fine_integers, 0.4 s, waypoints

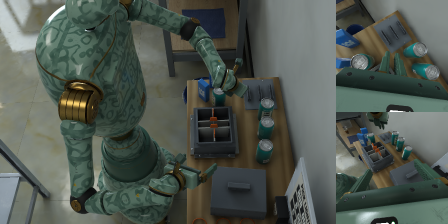R 398 -269 272, 42 76 -50, 91 -33 26, 110. L 523 128 170, 34 44 -83, 79 -61 -1, 13. Base. Camera 499 -828 1397, -17 55 -82, 98 16 -10
39762,-26942,27166,-18887,-15371,-13106,11000,52286,12843,17009,-24967,-12205,-7538,1274,0,0,0

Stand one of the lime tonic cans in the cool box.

39717,-26923,27196,-18888,-15380,-13105,11000,48513,13521,16624,-26757,-9619,-7655,1274,-13,14,-3
